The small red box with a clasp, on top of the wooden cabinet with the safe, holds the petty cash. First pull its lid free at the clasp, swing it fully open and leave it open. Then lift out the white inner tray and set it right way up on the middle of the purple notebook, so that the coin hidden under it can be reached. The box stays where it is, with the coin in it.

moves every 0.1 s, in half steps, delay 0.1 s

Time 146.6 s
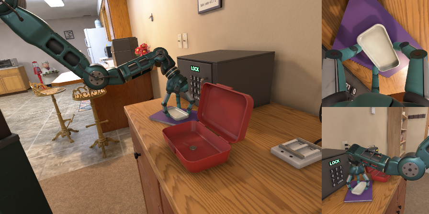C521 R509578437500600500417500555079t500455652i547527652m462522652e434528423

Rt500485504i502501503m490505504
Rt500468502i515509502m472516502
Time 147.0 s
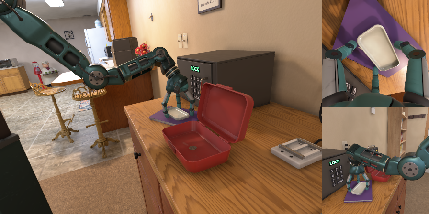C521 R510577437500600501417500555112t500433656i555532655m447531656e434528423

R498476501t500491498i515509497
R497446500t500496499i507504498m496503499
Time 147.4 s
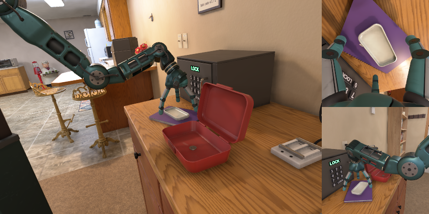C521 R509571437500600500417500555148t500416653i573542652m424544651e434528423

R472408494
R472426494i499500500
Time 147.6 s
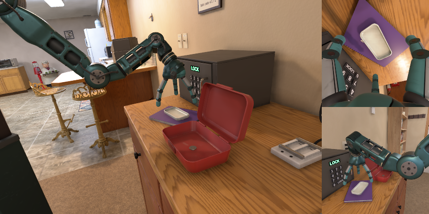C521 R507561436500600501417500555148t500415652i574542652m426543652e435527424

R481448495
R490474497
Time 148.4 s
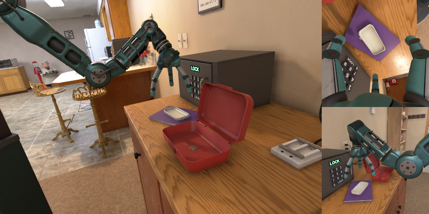C521 R503551435500600500417499555148t500415653i573542652m426542652e435526424

hold
hold
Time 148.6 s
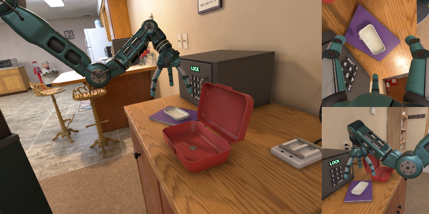C521 R503551435500600500417499555148t500415653i573542652m426542652e435526424

hold
hold
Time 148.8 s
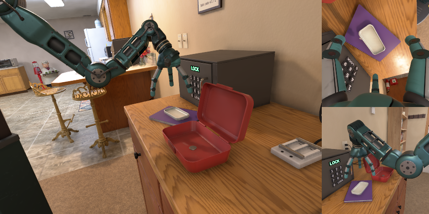C521 R503551435500600500417499555148t500415653i573542652m426542652e435526424

done
